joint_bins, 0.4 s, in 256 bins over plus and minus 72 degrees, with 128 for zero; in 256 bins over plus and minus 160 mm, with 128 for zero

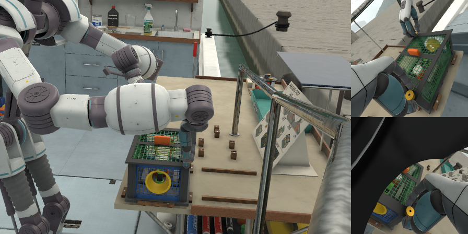R joints 75 42 -54 66 102 -94 -82, 752 -314 1046, 1 0 -100, -21 98 0, 26, tips 22 35 153, 30 82 154, 6 81 154. L joints 68 32 -70 130 36 -91 61, 513 -53 1048, -1 -1 -100, -92 39 1, 27, tips 21 -34 153, 30 -82 154, 6 -81 154. Torso joints 552. Base. Camera 1020 -1632 1659, -22 92 -33, 97 25 6

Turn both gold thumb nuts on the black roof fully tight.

125 131 130 134 128 135 138 39 128 131 127 128 125 128 128 127 128 129 131 128 128 132 136 120 37 128 126 128 128 131 128 128 130 128 128 128 128 128
